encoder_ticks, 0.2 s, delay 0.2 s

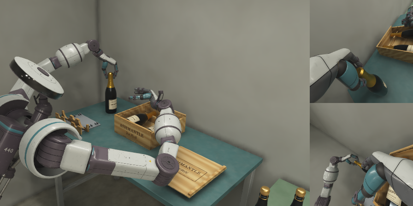R joints 102 37 -57 89 141 -42 25, 793 45 279, -50 86 0, 86 50 0, 108, tips 21 -6 153, 30 122 155, 6 122 154. L joints 138 53 -80 68 98 -74 -14, 909 417 282, 0 -1 -100, -87 50 -1, 22, tips 21 -35 153, 31 -83 155, 6 -73 153. Torso joints 277. Base. Camera -406 -1176 930, 69 61 -38, 67 -74 4
3214,2469,1400,3065,3651,1568,2336,108,21,-6,153,30,122,155,6,122,154,3614,2649,1139,2824,3166,1207,1893,22,21,-35,153,31,-83,155,6,-73,153,277,0,0,2048

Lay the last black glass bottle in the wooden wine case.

3217,2472,1401,3070,3651,1570,2339,108,21,-6,153,30,123,155,6,122,154,3654,2635,1125,2800,3179,1183,1889,7,24,-60,145,30,-64,149,6,-69,151,275,0,0,2048
